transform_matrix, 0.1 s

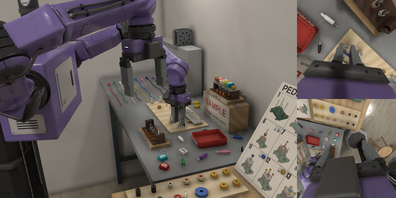R 410 -246 313, 1 0 -100, -76 -65 0, 94. L 517 123 40, 0 0 -100, -73 68 0, 22. Base. Camera 441 -968 545, -3 94 -35, 100 1 -6
right matrix: 0.647 -0.762 0.006 0.410 -0.762 -0.647 -0.002 -0.246 0.006 -0.003 -1.000 0.313; gripper: 0.094
left matrix: -0.678 -0.735 -0.001 0.517 -0.735 0.678 0.000 0.123 0.001 0.000 -1.000 0.040; gripper: 0.022
base: 0.000 0.000 0.000

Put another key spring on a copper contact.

left matrix: -0.678 -0.735 0.001 0.517 -0.735 0.678 -0.001 0.122 0.000 -0.001 -1.000 0.030
